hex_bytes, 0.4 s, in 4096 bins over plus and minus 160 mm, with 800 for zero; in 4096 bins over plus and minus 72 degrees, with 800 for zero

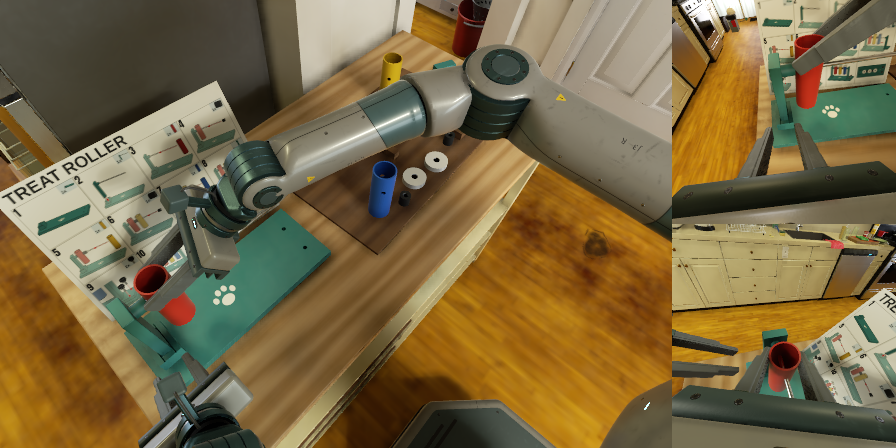R -279 559 244, -70 64 -31, -41 0 91, 49. L -244 635 133, -53 67 51, 69 0 72, 40. Base. Camera 1623, 0 84 54, 100 0 0

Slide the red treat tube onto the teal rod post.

7FF7FB7FE800800800804800800800800800800B08800800800
